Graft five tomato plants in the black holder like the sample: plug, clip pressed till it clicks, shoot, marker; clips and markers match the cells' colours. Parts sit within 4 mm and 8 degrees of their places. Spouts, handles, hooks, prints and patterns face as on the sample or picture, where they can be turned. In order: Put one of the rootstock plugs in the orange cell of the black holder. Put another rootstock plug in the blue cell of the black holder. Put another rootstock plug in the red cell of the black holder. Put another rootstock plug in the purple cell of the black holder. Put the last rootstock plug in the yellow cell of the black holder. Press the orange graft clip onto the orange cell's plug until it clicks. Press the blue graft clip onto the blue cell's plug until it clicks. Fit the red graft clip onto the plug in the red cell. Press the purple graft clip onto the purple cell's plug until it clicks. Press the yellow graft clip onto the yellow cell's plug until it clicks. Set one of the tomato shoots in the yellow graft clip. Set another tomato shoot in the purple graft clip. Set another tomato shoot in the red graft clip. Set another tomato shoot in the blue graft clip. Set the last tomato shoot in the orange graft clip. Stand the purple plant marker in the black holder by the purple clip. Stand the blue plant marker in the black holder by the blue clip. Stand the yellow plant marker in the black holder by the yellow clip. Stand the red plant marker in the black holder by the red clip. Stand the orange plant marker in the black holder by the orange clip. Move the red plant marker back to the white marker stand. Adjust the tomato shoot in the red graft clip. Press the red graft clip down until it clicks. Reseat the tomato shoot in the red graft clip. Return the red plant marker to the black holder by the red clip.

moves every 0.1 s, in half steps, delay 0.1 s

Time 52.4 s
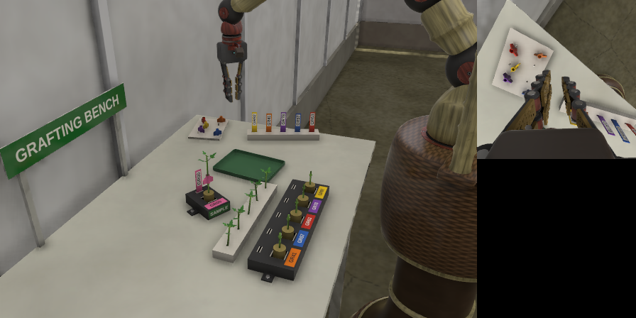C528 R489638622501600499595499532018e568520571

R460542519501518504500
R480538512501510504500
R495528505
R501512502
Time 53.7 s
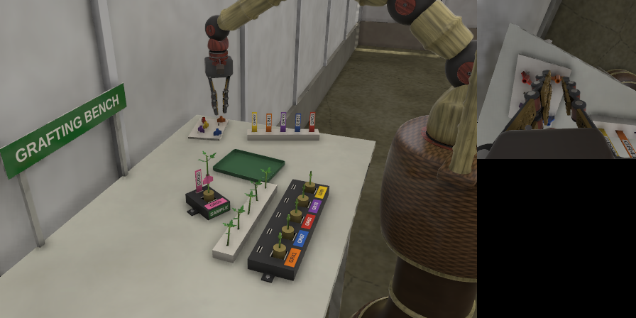C528 R479651626500600500599500516018e560535576

R504516501
R504508499
hold
hold
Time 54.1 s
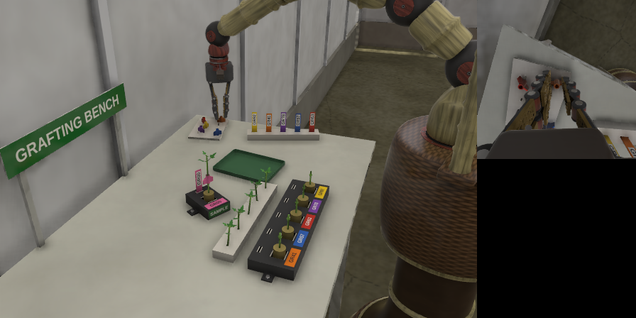C528 R480656627501600500599500513018e559538576

R502494501501500502488
hold
hold
R504498499
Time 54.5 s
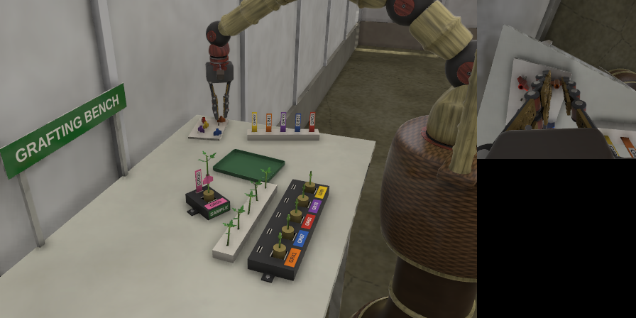C528 R480656627500600500599500513018e560537576

hold
hold
hold
hold
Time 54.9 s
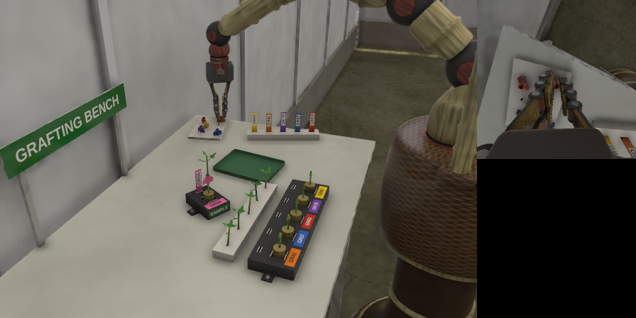C528 R480656627500600500599500513010e560537576

R504498499500500500504
hold
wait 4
R504484499
R505468495500498500500
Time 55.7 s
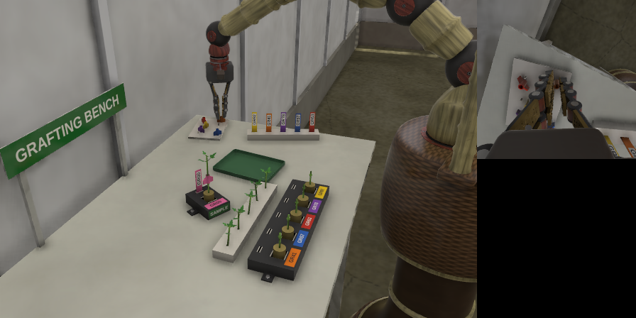C528 R480656627500600500599500513009e560537576

R507448473500494500500
R512442445500492500500
R516450415500488500500
R522468397500484500500
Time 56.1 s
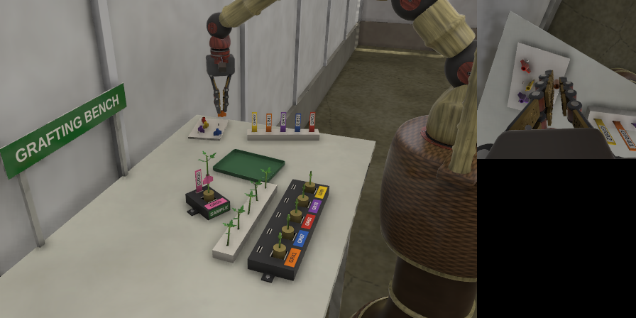C528 R481647619500600500598500518009e562529572

R524482388499482498500
R524484390498482499500
R522484390498482499500
R524484390498482499500
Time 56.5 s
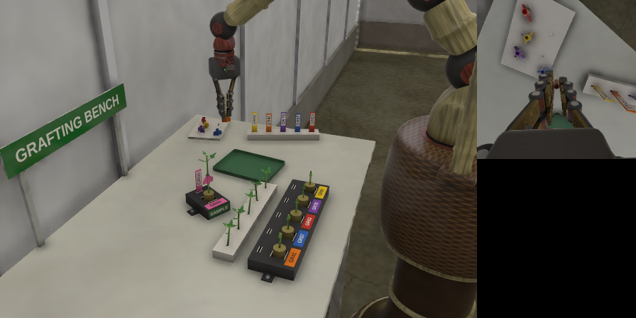C528 R486643596500600501595500530009e566517560

R524482388498482501500
R524484388498482501500
R524482388498480501500
R524484388499480498500
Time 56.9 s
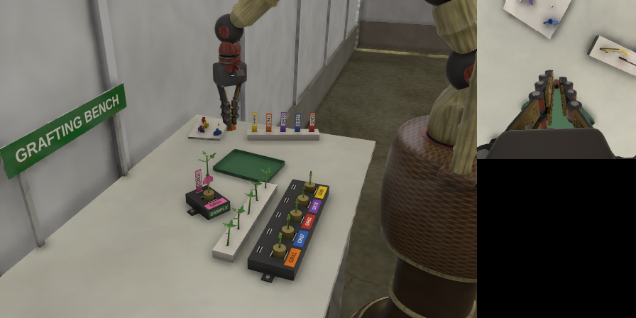C528 R490641573500600501591500542009e571508548

R524484388499482498500
R524484388498482499500
R524484390498482501500
R524482390498482501500
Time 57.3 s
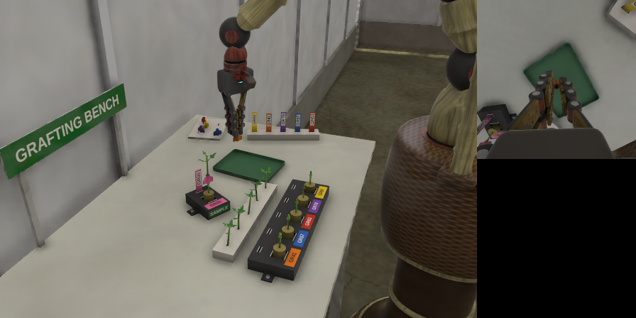C528 R495638550500600501584500554009e575502536

R524482388498482501500
R522482388498482499500
R522484388498482499500
R522484388498482499500
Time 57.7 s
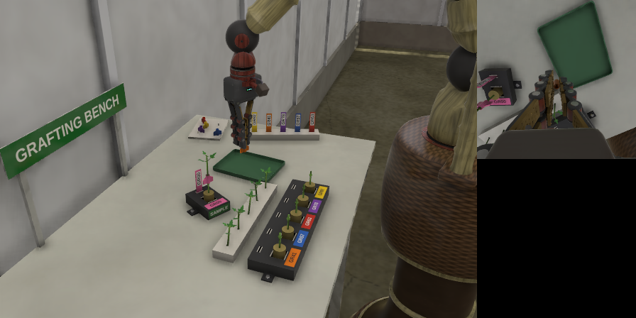C528 R499635527500600501576500565009e580498526

R524484390498482501500
R524482390498482501500
R524484388498482501500
R522484388498482499500
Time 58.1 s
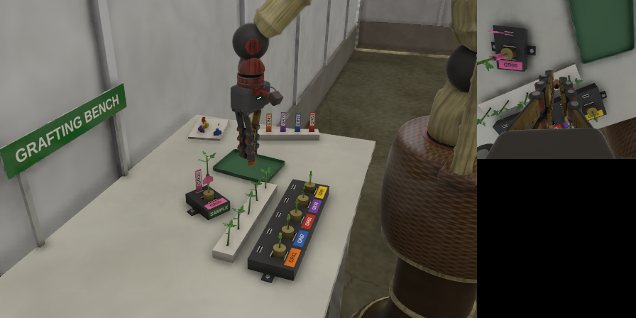C528 R503633506500600501568500573009e584496516

R522484388498482499500
R522482388498482501500
R524482388498482501500
R524482388498482501500
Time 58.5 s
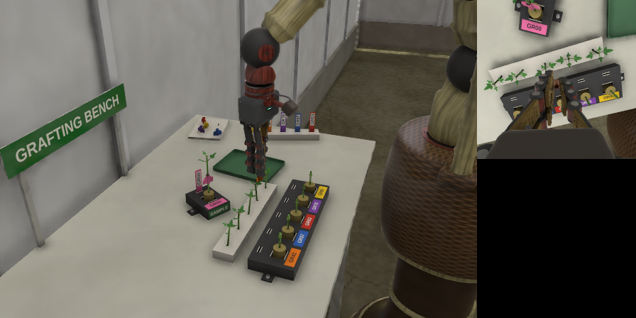C528 R508630480500600501557500582009e587495506

R524482388498482499500
R522484390498482499500
R521486393498482501500
R522492399498484501500
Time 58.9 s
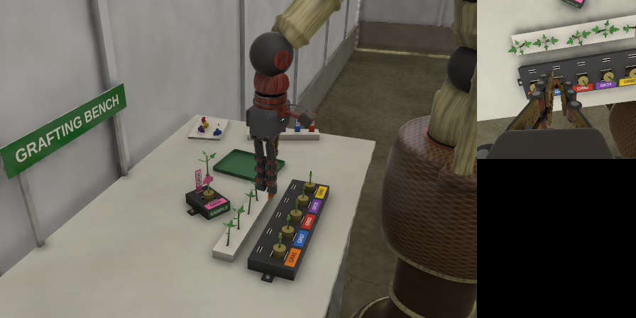C528 R513627457500600500546500589009e589495497

R518504414498486501500
R515520434498490501500
R509530462498494501500
R505528486
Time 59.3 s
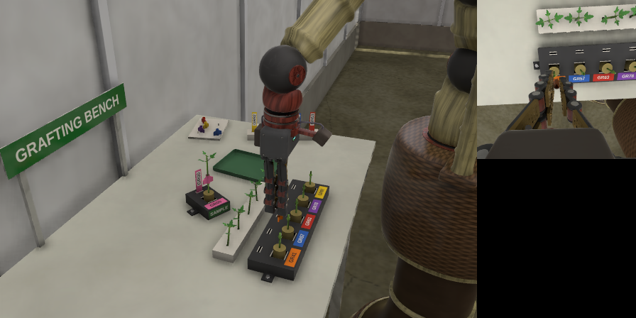C528 R516629442500600501538500593009e589498488

R502516501
hold
R502498501500500500500
hold
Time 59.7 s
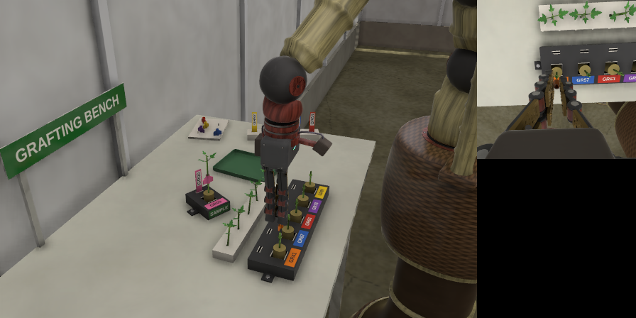C528 R516633440500600500537500593009e588500487

hold
R502506501
R502512501
R503516503
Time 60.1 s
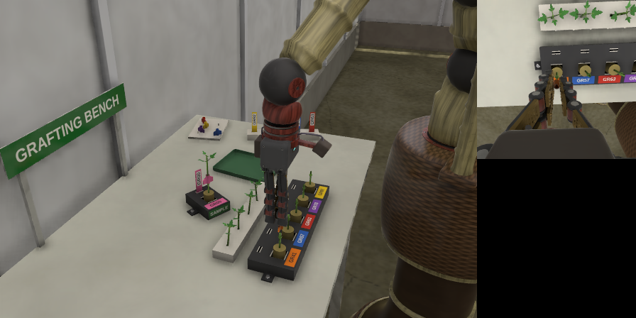C528 R516634440500600500537500593009e587501486

R502514501
R502514501
R502512499
R502514499
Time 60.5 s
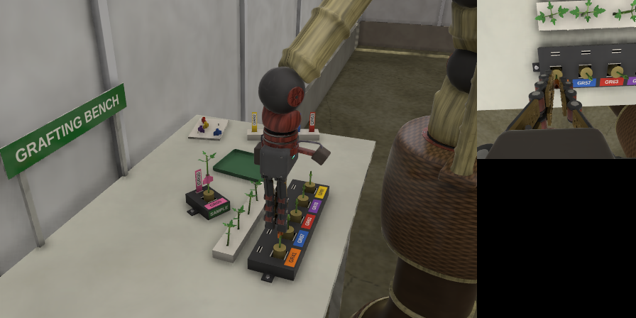C528 R516638440500600500537500593009e586502485

R504518499
R504524501
R504530501
R504532501
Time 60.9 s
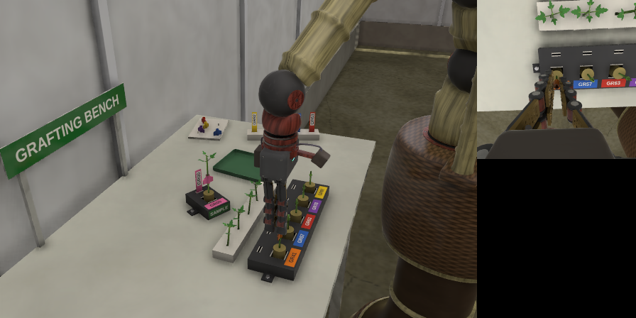C528 R516639440500600500537500593009e584503485

hold
hold
hold
R507522502
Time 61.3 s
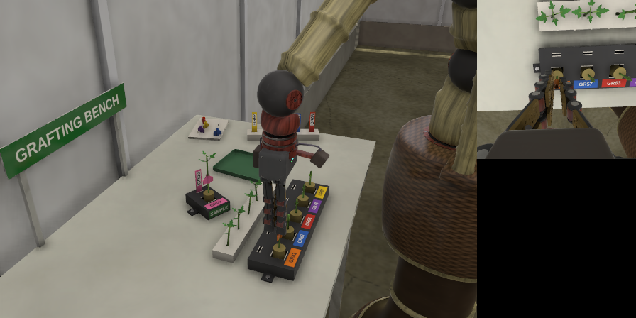C528 R515639440500600500537500593009e584504484

R507510504
R507498504
R507486504
R507484502
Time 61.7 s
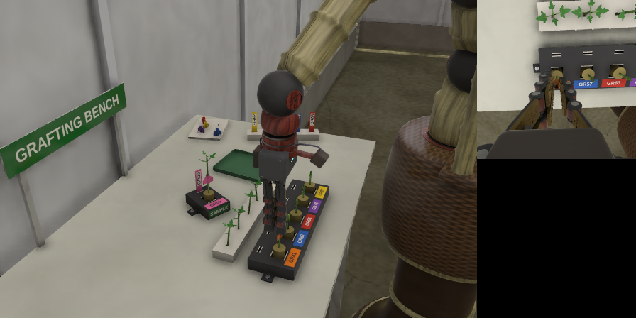C528 R516639440500600500537500593009e584504485

hold
hold
hold
hold
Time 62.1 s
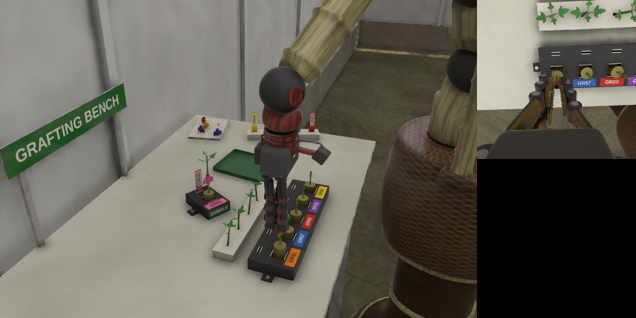C528 R516637440500600500537500593009e586502485

R502504501
R502508501500500500510
R502508501500500500509
hold
R504498501
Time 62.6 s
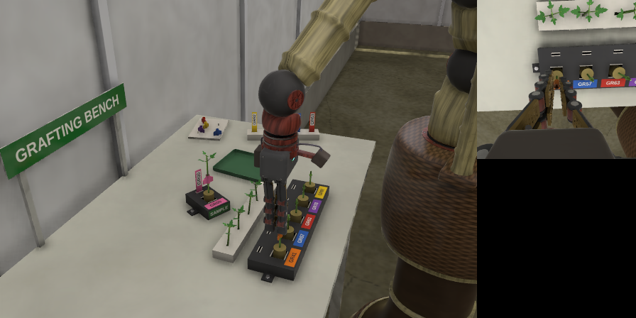C528 R516639440500600500537500593009e585503485

hold
hold
hold
hold
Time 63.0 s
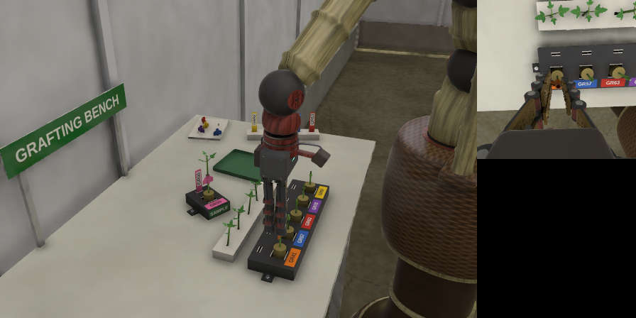C528 R516639440500600500537500593018e585503485

hold
hold
R502486501
R502472506
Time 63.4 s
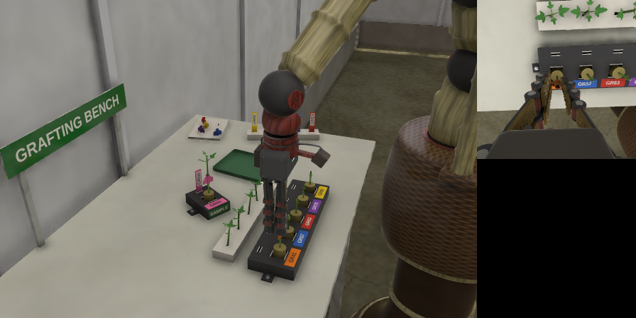C528 R516639440500600500537500593018e585503485

R495458528500504500500
R490458555500508500500
R483474583500510500500
R480492601500512500500
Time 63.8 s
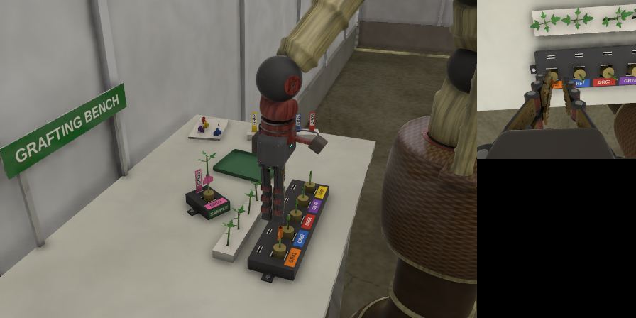C528 R514633445500600500539500592018e587499489

R478504610500514500500
R476504610502514499500
R476506610502512501500
R478506610502512501500
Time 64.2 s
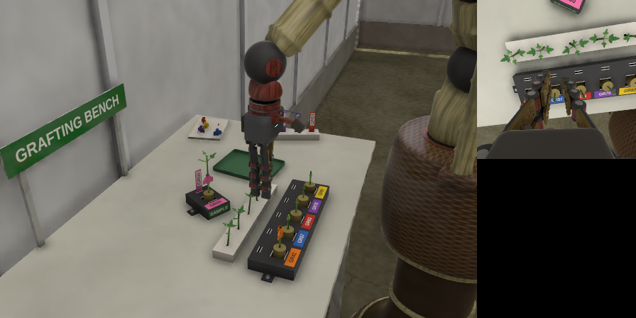C528 R510633464501600499547501589018e586498499

R478506610502514501500
R477506608502514499500
R477506608502514499500
R476506610502514501500
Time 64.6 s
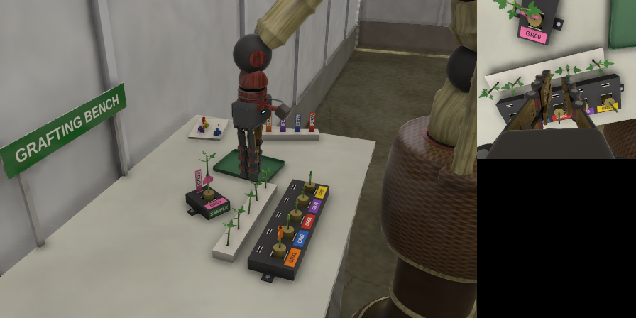C528 R504634487500600500555500584018e583498509

R476506610502512501500
R478506610501512502500
R477506608501514502500
R476506610502514501500
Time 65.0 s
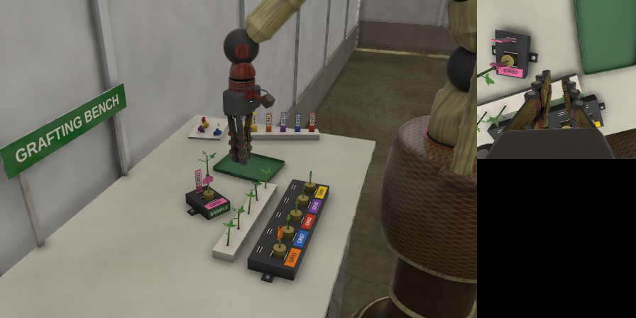C528 R498637512500600499563500578018e579499519

R475506608502514499500
R477506608502514499500
R475504608502512501500
R478506610502512501500
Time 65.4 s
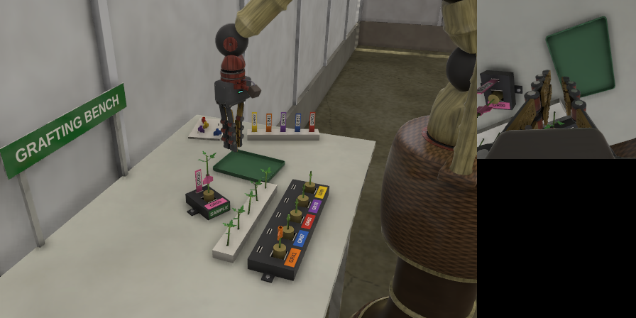C528 R492639535501600499571500571018e574503529

R478504610502514501500
R476506610502514501500
R475506608502514501500
R477506608502514499500
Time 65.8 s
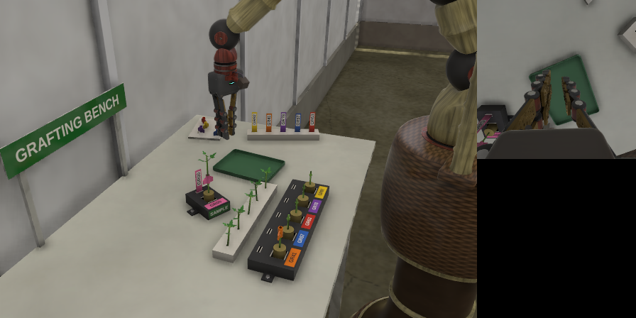C528 R488640555501600500576500564018e570508540

R477504608500512500500
R475504608501512502500
R478508603502512501500
R480512595502512501500
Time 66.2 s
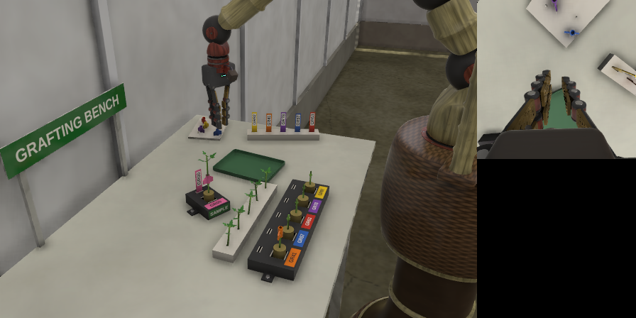C528 R481643580501600499583500556018e565515551

R485524576502510501500
R488534557502508501500
R494536531
R501530510
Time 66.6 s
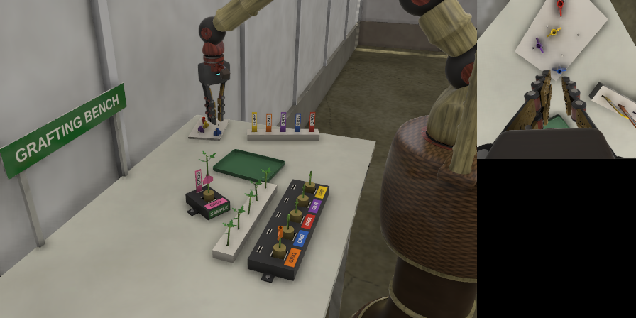C528 R477648597501600500587499550018e560524560

R504514501501500502500
hold
hold
hold
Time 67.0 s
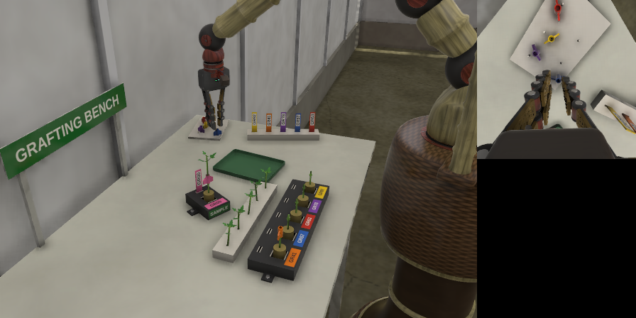C528 R477652599500600500587500549018e559527561

R503504505500506500500
R505512509500510500500
R505518509500508500500
R503516505
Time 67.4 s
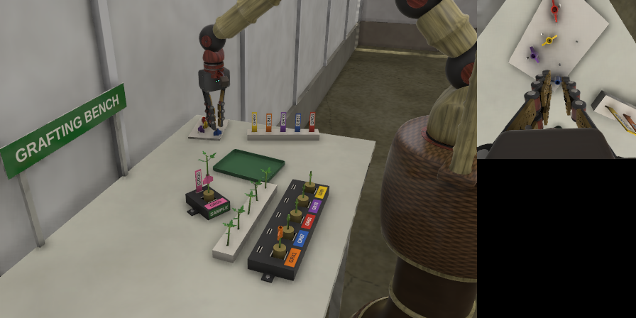C528 R477653599500600500588500547018e559528562

R502508501
R504500499
hold
R504496499500500500488
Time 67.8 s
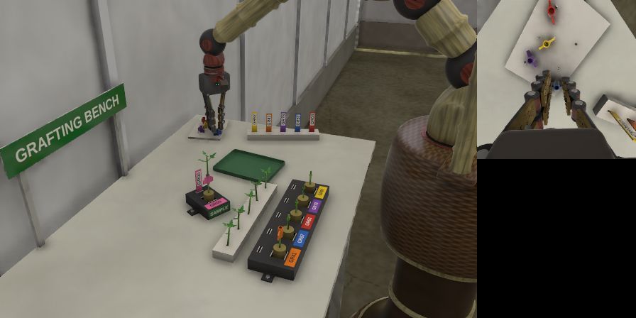C528 R477656600500600500589500545018e558530563

hold
hold
hold
hold
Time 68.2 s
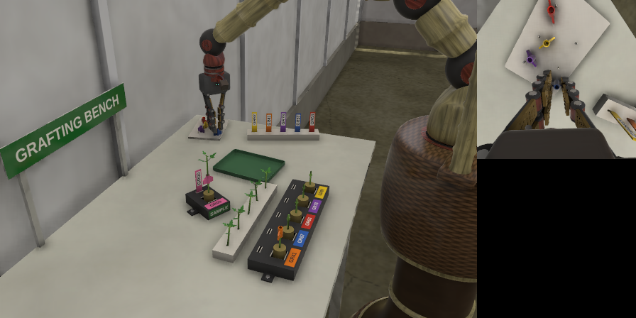C528 R477656600501600500589499545015e558530563

hold
hold
hold
hold
hold
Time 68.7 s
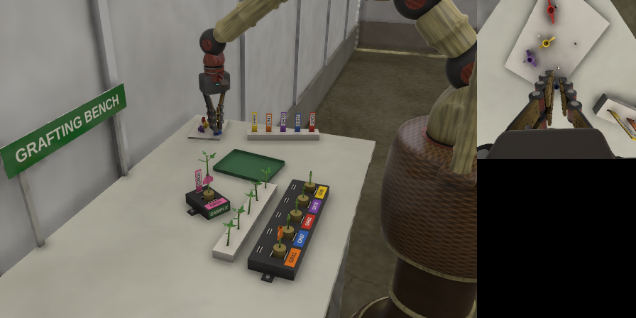C528 R477656600501600500589500545009e558530563

R502486499
R503470495
R510450475501498502500
R519442449501494502500
R529450422500488500500
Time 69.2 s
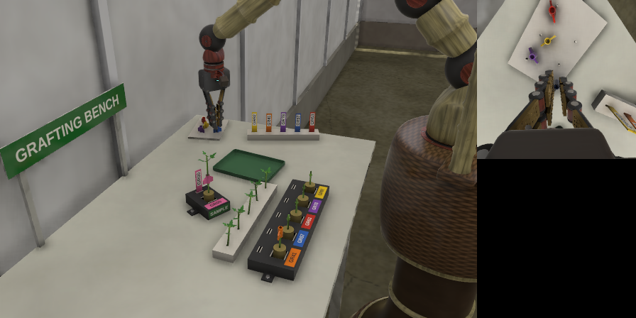C528 R477653599501600500589500545009e560526561

R532466404499486498500
R533480394499484498500
R533482394500484500500
R535482393498484501500
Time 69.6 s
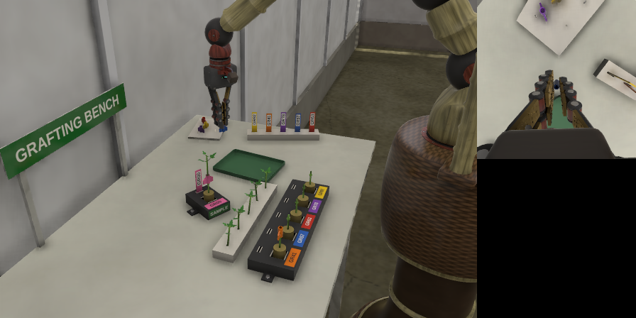C528 R483644580500600501584500554009e566515550

R538480394498484499500
R536480395498484499500
R535482393499484498500
R533482394500484500500
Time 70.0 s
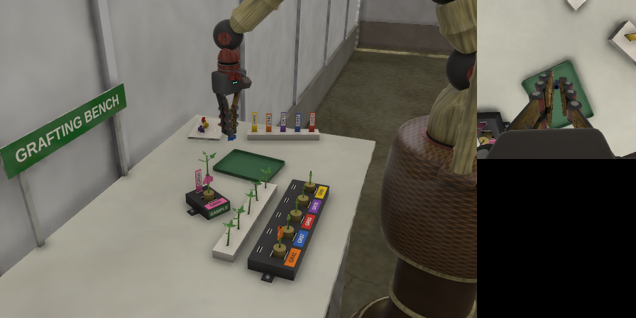C528 R490641560500600501579500562009e572506539

R535482393498486501500
R536480395498486499500
R536480395498484499500
R533482394498484499500
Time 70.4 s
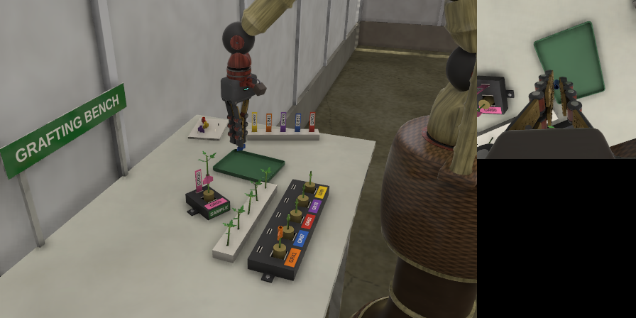C528 R497638535500600501570499571009e578500528

R533482394498484501500
R535480393498484501500
R535480393498484499500
R533480394498484499500
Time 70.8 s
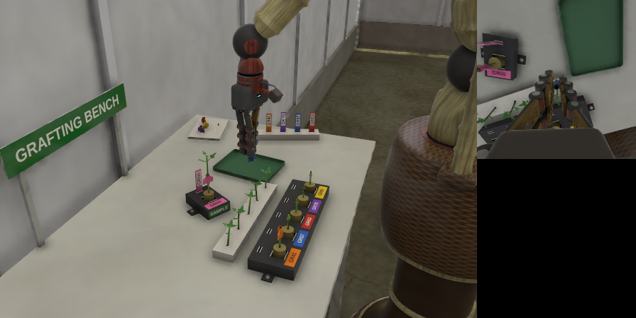C528 R504635513500600501562500579009e585496519

R533482394498484499500
R535482393498484501500
R535482393498486501500
R535480393498486499500
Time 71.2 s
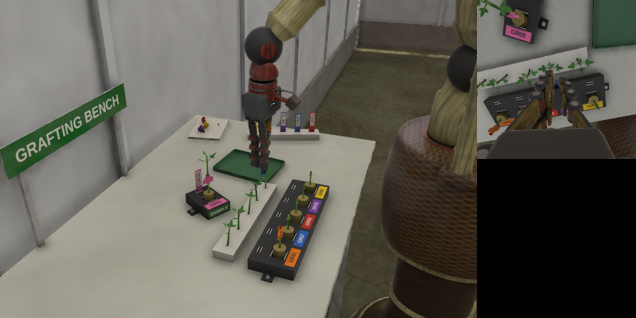C528 R510632494500600501553499585009e590494510

R533480394499484498500
R532484396498484499500
R532490402498486501500
R526504420498488501500
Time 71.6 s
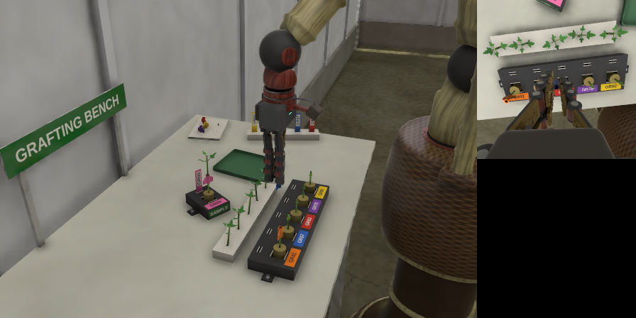C528 R517629472500600501544499590009e594493501

R521518438498490501500
R511530466
R505530488
R502516499
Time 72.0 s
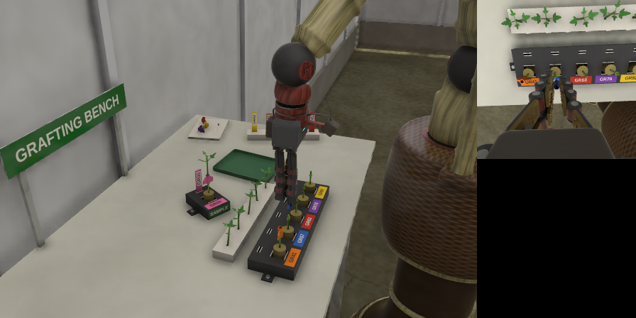C528 R522632456500600501536499593009e593495495

R502502501
hold
hold
R502502499
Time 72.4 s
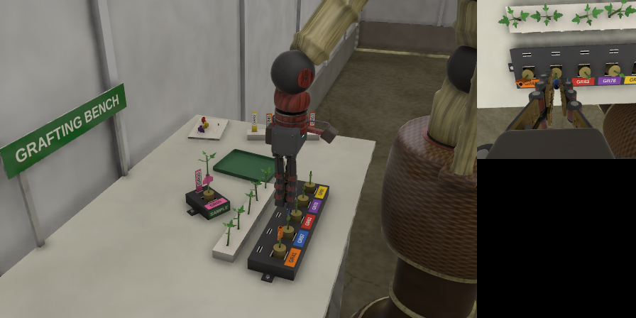C528 R522635456500600500536500593009e592496495

R500508500
R500512500
R500510500
R502510501500500500500
